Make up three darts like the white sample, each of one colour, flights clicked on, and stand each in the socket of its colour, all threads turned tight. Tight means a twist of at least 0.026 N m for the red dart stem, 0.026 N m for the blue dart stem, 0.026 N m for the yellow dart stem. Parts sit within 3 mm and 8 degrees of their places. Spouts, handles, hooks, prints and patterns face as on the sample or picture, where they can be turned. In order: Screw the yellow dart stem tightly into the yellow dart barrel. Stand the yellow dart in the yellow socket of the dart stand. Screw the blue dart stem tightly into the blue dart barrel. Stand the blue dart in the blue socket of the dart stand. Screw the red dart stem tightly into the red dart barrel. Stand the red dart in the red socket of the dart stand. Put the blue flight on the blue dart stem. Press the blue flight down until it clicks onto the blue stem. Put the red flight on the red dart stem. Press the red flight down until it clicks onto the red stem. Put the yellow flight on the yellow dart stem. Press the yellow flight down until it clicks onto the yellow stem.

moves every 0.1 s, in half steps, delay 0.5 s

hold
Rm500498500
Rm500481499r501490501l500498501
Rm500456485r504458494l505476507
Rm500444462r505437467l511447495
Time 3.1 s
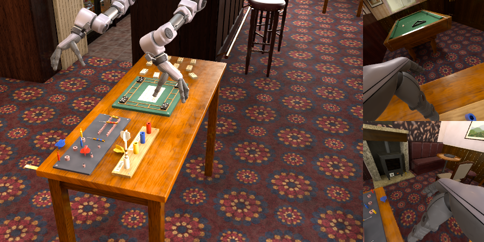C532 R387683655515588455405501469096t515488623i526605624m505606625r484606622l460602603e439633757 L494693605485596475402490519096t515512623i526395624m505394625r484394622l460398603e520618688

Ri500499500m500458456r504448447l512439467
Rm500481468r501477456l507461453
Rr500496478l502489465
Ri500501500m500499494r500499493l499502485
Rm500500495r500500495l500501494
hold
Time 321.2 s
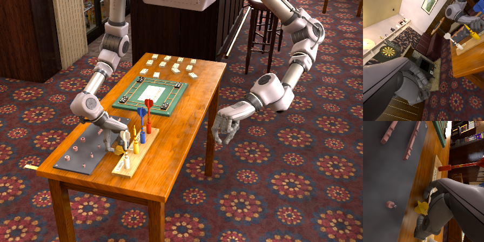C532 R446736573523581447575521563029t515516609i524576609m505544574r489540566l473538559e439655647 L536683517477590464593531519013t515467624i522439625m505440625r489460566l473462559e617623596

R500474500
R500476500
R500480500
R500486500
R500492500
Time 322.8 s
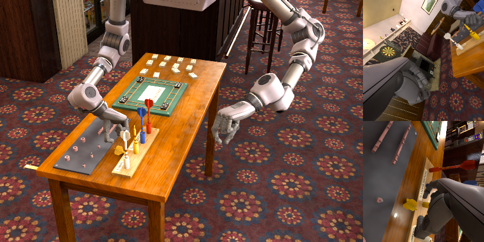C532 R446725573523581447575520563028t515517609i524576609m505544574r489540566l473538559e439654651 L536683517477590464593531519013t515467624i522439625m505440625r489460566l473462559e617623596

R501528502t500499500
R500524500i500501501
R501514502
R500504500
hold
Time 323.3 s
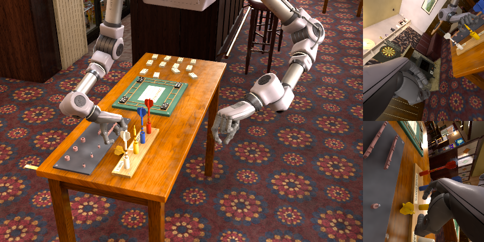C532 R446724573538586467576492565023t516520608i523573609m505544574r489540566l473537559e433654638 L536683517477590464593531519013t515467624i522439625m505440625r489460566l473462559e617623596

hold
R500506500
R500512500
R499518498
R499524498
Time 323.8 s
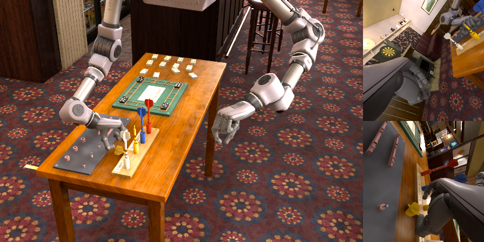C532 R447729573541586470575487565024t516520608i523573610m505544574r489540566l473538560e432654634 L536683517477590464593531519013t515467624i522439625m505440625r489460566l473462559e617623596

R500524500
R501520502
R500514500
R500510500
hold
hold
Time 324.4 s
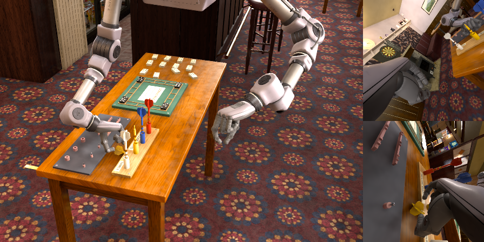C532 R446732573541586470575487565024t516520608i523573610m505544574r489540566l473538560e432654631 L536683517477590464593531519013t515467624i522439625m505440625r489460566l473462559e617623596

hold
Rt500504500i500497500
Rt500506500i500495500
Rt500505500
Ri500495500
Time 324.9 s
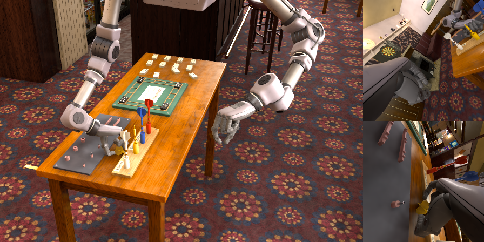C532 R447737573541586470575487565024t516520608i523573610m505544574r489540566l473538560e431653629 L536683517477590464593531519013t515467624i522439625m505440625r489460566l473462559e617623596

Ri500495500
Rt500501500i500495500
Rt500502500i500495500
Rt500503500i500495500
Rt500503500i500495500
Rt500504500i500495500
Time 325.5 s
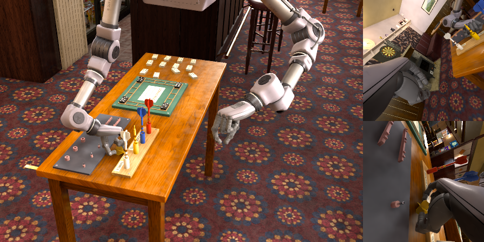C532 R447737573541586470575487565015t516525608i523567610m505544574r489540566l473538560e431653629 L536683517477590464593531519013t515467624i522439625m505440625r489460566l473462559e617623596

Rt500504500i500495500
Rt500504500i500495500
Rt500504500i500495500
Rt500499500i500499500
Rt501502499i500497498m500500499r500500499l500500499
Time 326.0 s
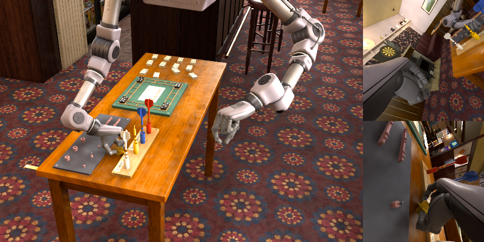C532 R447737573541586470575487565008t516528608i522559610m505544574r489540566l473538560e431653629 L536683517477590464593531519013t515467624i522439625m505440625r489460566l473462559e617623596

Rt501503498i500496497m500500497r500500497l500500497
Rt501506498i500495497
Rm500500497r500500497
Ri500495498m500500497r500500497l500500498
R502502499t501506498m500500497l500500498
Rt501507497i499494497m500500497r500500497l500500498
Rm500500497r500500497l500500498
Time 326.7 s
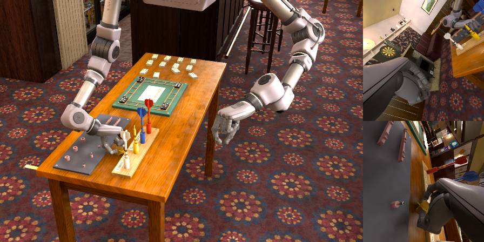C532 R447737573541586470575487565003t516531608i522555610m505544574r489540566l473538559e431653629 L537683517477590464593531519013t515467624i522439625m505440625r489460566l473462559e617623596

R500500500
R500498500m500500497r500501498l500501498
R500490500t502506498i500495498m500500497r500501498l500501498
R500478500t502504499i500497499
R500466500503502501500t502503499i500498499m500501500r500501500l500501499
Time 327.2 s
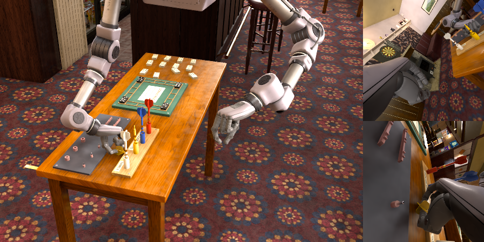C532 R447737573541586470575487565002t515532608i521554609m505544568r489540560l473538555e431653629 L536683517477590464593531519013t515467624i522439625m505440625r489460566l473462559e617623596

R498454501507506500500m500500501l500501501
R497448502516514502500m500500502r500500502l500500501
R493448504524524503500i500497499
R490450507528532503500t501504498i500496498
R490452507533538502500t501505498m500500499r500501499l500500499
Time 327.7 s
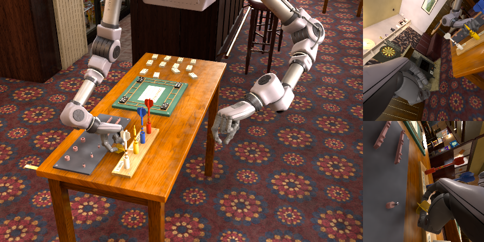C532 R447733573540587470575487565002t515532608i521554609m505544564r488541557l473539552e432654631 L536683517477590464593531519013t515467624i522439625m505440625r489460566l473462559e617623596

R492456505537538502500i499495497m500501498r500501498l500501499
R492458503537538502500t502506497l500501498
R492460503537538502500t502507497i500494497m500501498r500501498
R495462503538538499500
R498464501538538499500
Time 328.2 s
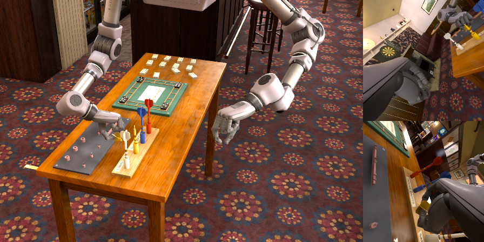C532 R445720574533592480587479544002t515532608i521554609m505544566r488541559l473539553e432654638 L536683517477590464593531519013t515467624i522439625m505440625r489460566l473462559e617623596

R502466499539538498500
R503468498538538496500
R505470497538538496500
R509472496538536496500
R513476494537536495500
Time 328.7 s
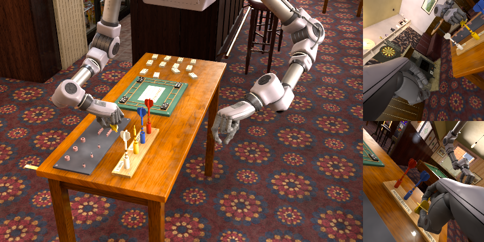C532 R443709576528596502596471503002t515532608i521554609m505545563r488543556l472540551e430654642 L536683517477590464593531519013t515467624i522439625m505440625r489460566l473462559e617623596

R517478493539536494500
R519480492541536492500
R521482491541536492500
R522486490538534492500
R527488490538534492500
